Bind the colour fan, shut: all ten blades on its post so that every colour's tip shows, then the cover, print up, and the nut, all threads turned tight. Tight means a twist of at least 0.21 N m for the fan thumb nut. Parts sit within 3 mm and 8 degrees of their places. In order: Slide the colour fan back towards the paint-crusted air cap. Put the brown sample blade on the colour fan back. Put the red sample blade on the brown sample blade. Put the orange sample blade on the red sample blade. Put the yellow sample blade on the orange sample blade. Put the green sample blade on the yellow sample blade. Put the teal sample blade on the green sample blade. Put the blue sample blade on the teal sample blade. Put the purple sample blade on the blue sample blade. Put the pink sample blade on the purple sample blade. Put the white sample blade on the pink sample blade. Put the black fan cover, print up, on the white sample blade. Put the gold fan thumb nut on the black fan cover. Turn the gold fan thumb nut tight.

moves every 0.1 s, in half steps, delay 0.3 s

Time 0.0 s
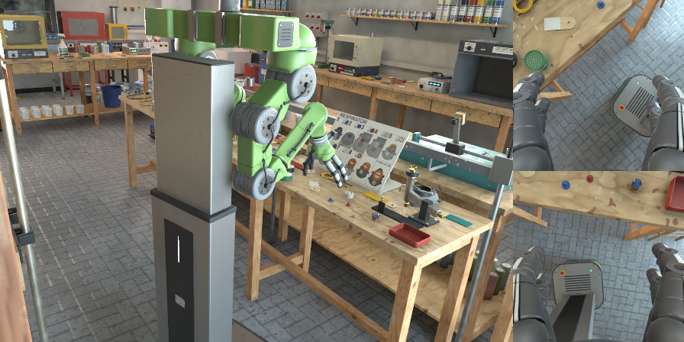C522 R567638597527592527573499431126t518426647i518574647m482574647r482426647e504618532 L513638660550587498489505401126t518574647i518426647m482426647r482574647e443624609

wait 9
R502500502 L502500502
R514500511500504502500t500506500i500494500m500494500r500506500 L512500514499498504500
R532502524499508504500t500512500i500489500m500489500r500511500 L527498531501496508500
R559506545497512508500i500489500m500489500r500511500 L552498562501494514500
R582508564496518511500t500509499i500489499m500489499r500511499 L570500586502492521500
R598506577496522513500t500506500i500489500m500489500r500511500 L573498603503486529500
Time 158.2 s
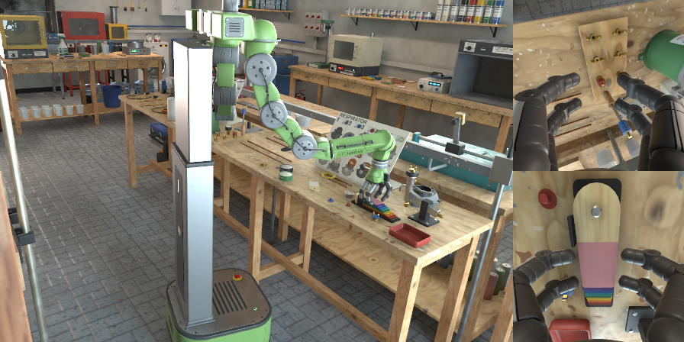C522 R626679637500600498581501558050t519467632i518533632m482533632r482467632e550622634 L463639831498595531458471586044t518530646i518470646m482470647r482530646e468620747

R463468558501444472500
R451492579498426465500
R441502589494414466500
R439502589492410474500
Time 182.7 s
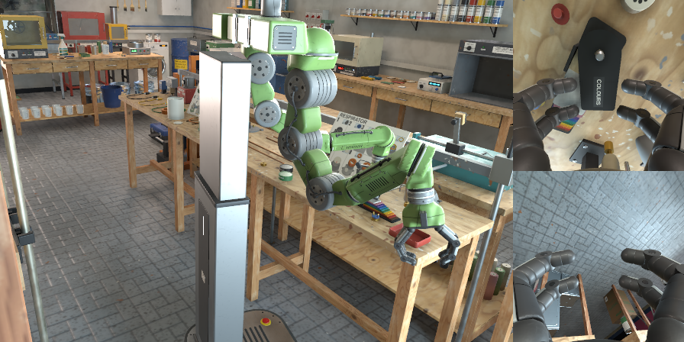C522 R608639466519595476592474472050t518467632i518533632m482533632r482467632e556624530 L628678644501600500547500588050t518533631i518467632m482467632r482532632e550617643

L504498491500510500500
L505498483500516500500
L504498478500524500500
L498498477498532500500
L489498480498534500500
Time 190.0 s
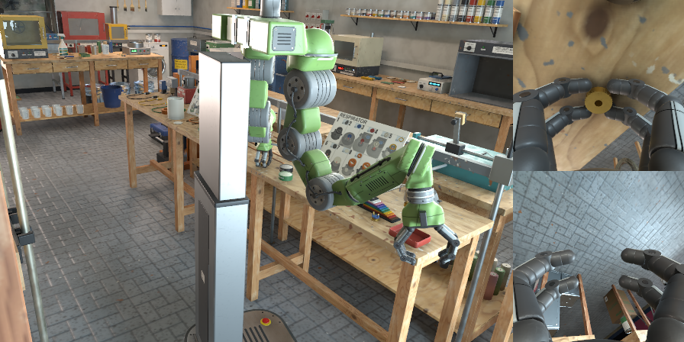C522 R608639466520595476592474472050t518467632i518533632m482533632r482467632e557624530 L518690749500600500465500406012t518515631i518487630m482487630r482514631e508622673

Lt500501500i500501500m500501500r500499500
Lt500499499i500503498m500503498r500497498
Lt500497497i500506496m500506496r500494496
Lt500497498i500505497m500505497r500495497
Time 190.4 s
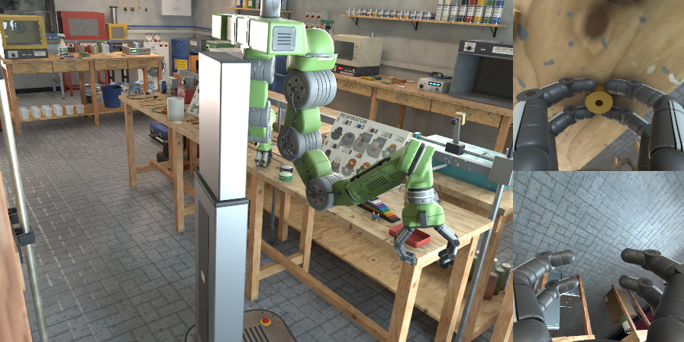C522 R608639466520595476592474472050t518467632i518533632m482533632r482467632e557624530 L518690749500600500465500406008t518513631i518489631m482489631r482511631e508622673

Lt500499499i500503499m500503499r500497499
Lt500499499i500503499m500502499r500498499
Li500502499
hold
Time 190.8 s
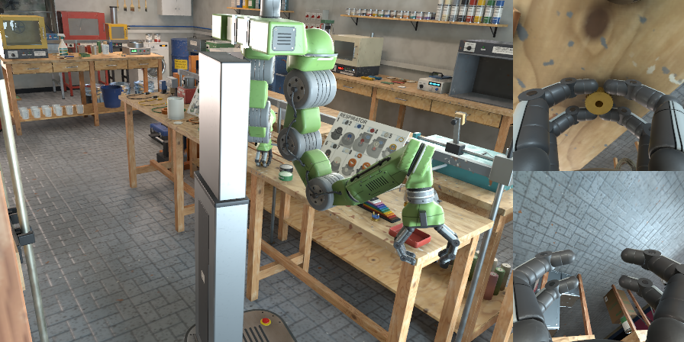C522 R608639466519595476592474472050t518467632i518533632m482533632r482467632e557624530 L518690749500600500465500406004t518512629i518492629m482492628r482508629e508622673

R500500500500498500500t500503499i500497499m500497499r500503499 L498498500i500501499m500501500r500499499
R511502508500490502500t500505499i500495499m500495499r500505499 L498486500
R527508521497476504500 L502468498
R551514542495454507500t500503499i500496499m500496499r500504499 L519446495506496499500
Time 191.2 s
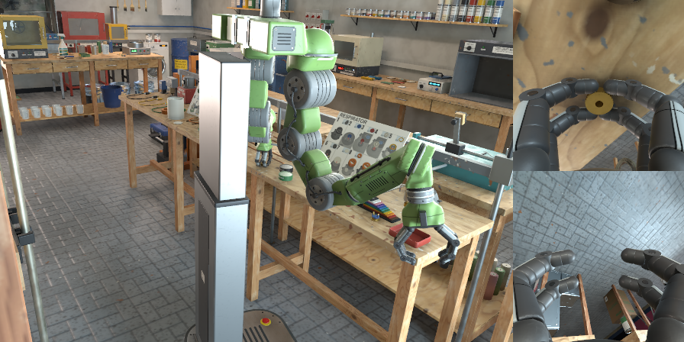C522 R608639466520595476593474472049t518467632i518532632m482532632r482467632e557624530 L518690749500600500465500406004t518512629i518492629m482492628r482508629e508622673

R572520562492434509500t500503499i500495499m500495499r500505499 L541436489515492497500
R584526576488422510500t500507500i500495500m500495500r500506500 L575450479524486490500
R584528586486416510500t500505500i500495500m500495500r500505500 L603472468531480485500i500502499m500501499r500498499
R580526596484412507500i500495500m500495500r500505500 L615486458523476484500
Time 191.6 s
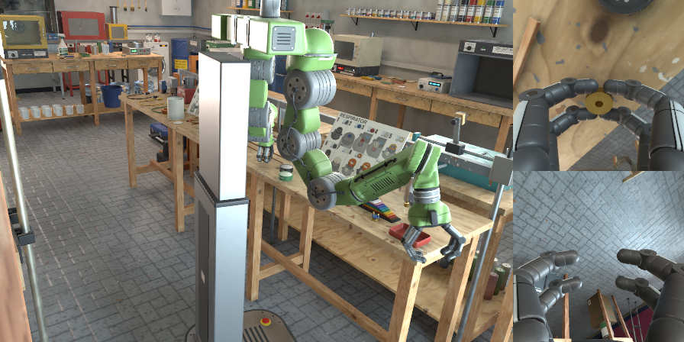C522 R619642475522595479598478503039t518472631i518527630m482527631r482472631e559624532 L522680749501600505468505405004t518512629i518492629m482492629r482508629e509621669

R573526601486412508500t500501500i500495500m500495500r500506500e503504519 L616490452511476484500e507512461
R566526606484412507500t500502500i500495500m500495500e505500527 L613494447501478484500
R561524611485412505500t500503500i500495500m500495500r500505500 L608494442495478485500
R555524614485412505500t500504500i500495500m500495500r500505500 L603492435490478486500
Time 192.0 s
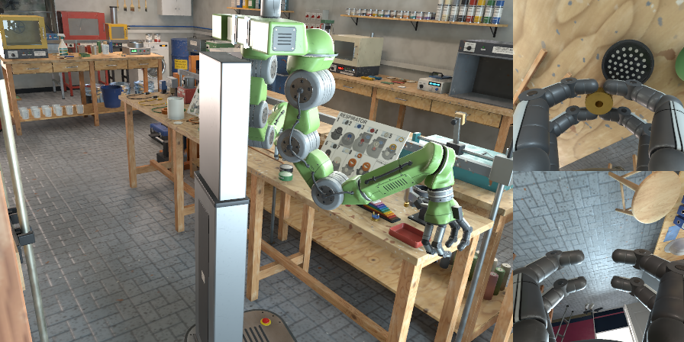C522 R636648495527595484577489562028t518477631i518521630m482521630r482478631e561626538 L546675741508597522485523404004t518512629i518492629m482492628r482508629e510624657

R548524614485414503500t500504500i500495500m500495500r500505500 L601494427488478488500
R540524617483414503500t500504500i500495500m500495500r500505500 L596492420488478488500
R531524619484414501500t500504500i500495500m500495500r500505500 L591492415488478488500
R525524622484414501500t500504500i500495500m500495500r500505500 L584492407488478490500
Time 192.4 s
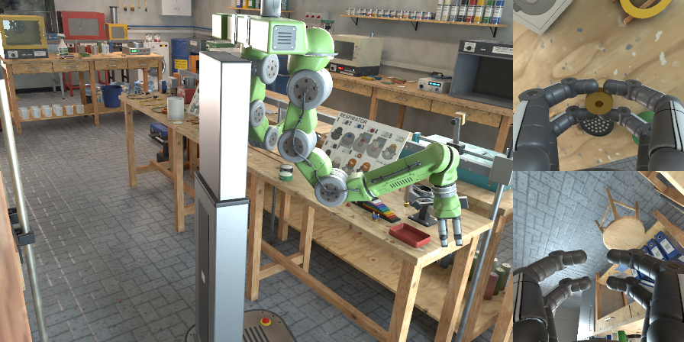C522 R649653519530595490524502597018t518481631i518516630m482516631r482484631e563626544 L569674727514597520503519402004t518512629i518492629m482492628r482508629e513622654

R518524623484414501500t500504500m500497500 L578492404488478490500
R512524626484414499500t500504500i500498500 L573492399487478492500e512498488
R504524625484416499500t500500499 L568492394487478492500e512498488
R496524625484416497500t500502498i500496498m500496498r500504497 L561492389485478493500e511496486
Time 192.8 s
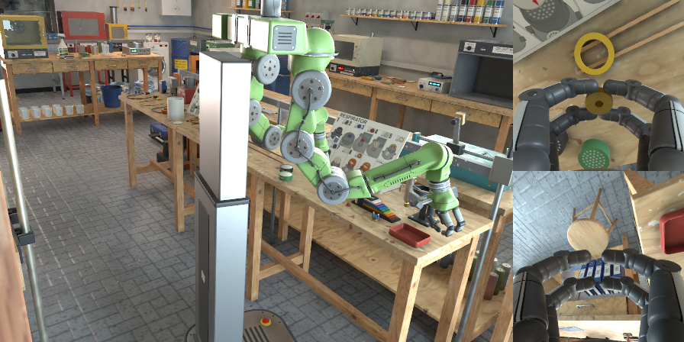C522 R655659545531595497462515591008t518486631i518510631m482510631r482490631e563627550 L587672708518597515520511403004t518512629i518492629m482492628r482508629e516620652

R489524626484416497500t500502500i500500501m500499500r500500499 L551492385485478493500
R479526624485416495500t500502500i500498499m500498499r500502499 L544492382485478493500
R474522623487416496500t500503499i500496498m500496498r500504498 L536492380487478494500
R468522622486416498500t500501500i500501500m500501501r500499501 L530492377486476501500
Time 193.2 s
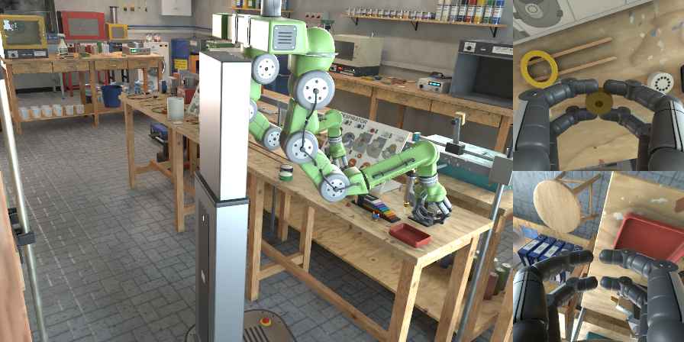C522 R655665573531595505417525550003t518489630i518508630m482508630r482492629e563627555 L601671685521597510537502407004t518512629i518492629m482492628r482508629e518619649

R462522619484418501500m500502501 L524492378484476511500
R456524618482418509500 L519492386486478524500
R453526611481420517500i500502501 L512496401488480534500
R462532585485438516500 L506504434493488527500
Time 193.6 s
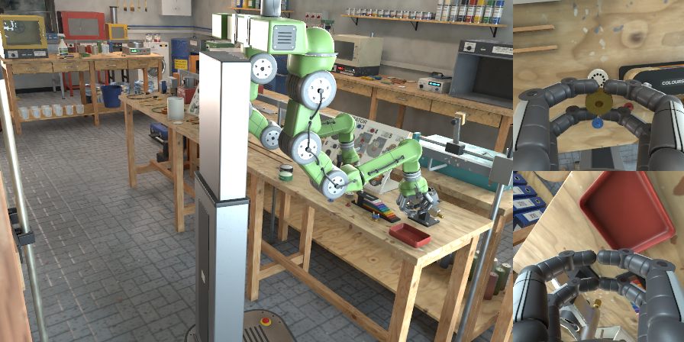C522 R649670599527596511405528490001t518490630i518507630m482508630r482492630e563627561 L608669659518598504552494415004t518512629i518492629m482492628r482508629e521616645

R474540552490460512500 L502512466498494514500
R484540523495482507500 L496510487
R493530507 L494502497498500502500
R496518499
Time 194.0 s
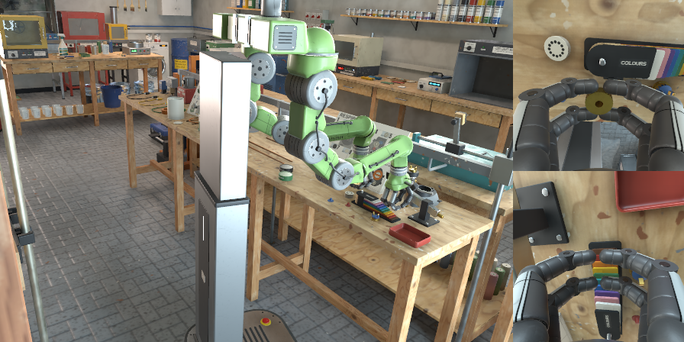C522 R641678617512599508417514446003t518490630i518509630m482509630r482491630e569623570 L610670644501600501561500421004t518512629i518492629m482492628r482508629e532611643

R498506498502500498500 L498498500
hold
hold
hold
